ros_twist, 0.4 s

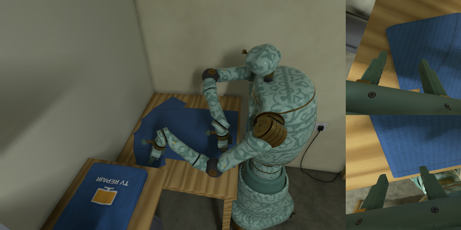R 248 130 84, -16 0 -99, 0 -100 0, 55. L 652 241 89, 50 5 -87, 12 -99 1, 55. Base. Camera 223 924 1042, 27 -72 -64, -96 -25 -12

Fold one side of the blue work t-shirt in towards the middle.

right_twist: {linear: {x: -0.010, y: -0.002, z: -0.050}, angular: {x: 0.01, y: -0.08, z: 0.00}}
right_gripper: {position: 0.055}
left_twist: {linear: {x: 0.033, y: -0.007, z: -0.053}, angular: {x: -0.03, y: 0.10, z: 0.35}}
left_gripper: {position: 0.055}
cmd_vel: {linear: {x: 0.000, y: 0.000}, angular: {z: 0.000}}
